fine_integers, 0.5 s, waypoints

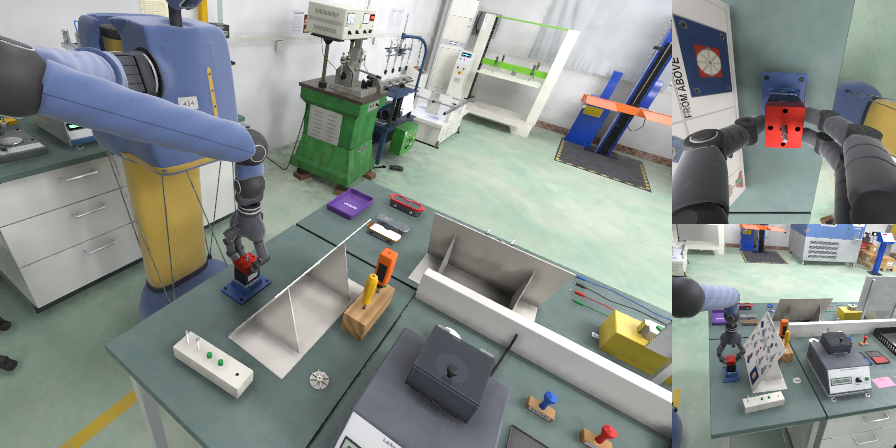R 638 -233 111, -3 0 -100, -100 -1 3, 42, tips 0 -32 176, 15 32 178, -15 32 178. Base. Camera 1223 -786 826, -40 72 -57, 80 57 15
63805,-23328,11119,22228,-21934,-295,4188,0,-3247,17622,1517,3178,17768,-1517,3203,17760,0,0,0

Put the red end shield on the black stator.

63756,-23340,10954,22227,-21932,-307,4479,0,-3493,17634,1517,3421,17792,-1517,3440,17779,-2,4,3
